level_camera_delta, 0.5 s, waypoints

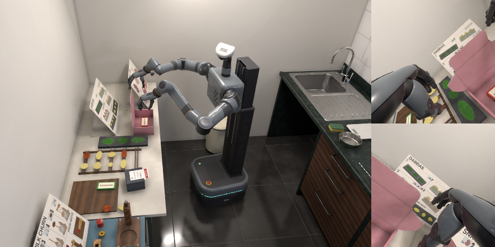R -341 1201 2014, -17 99 -1, -98 -17 -9, 87, tips 16 -5 124, 28 99 125, 6 99 125, -17 99 121. L -237 1162 1670, -17 99 -1, 99 17 -1, 35, tips 16 -21 124, 26 -73 124, 6 -73 124, -15 -74 121. Base. Camera 1475, 2 61 79, 100 -3 0

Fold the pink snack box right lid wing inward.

R489527499500500501500t500500500i500499500m500500500r500500500 L433494601511492494499t500500500i500500499m500500500r500500500 B500500500
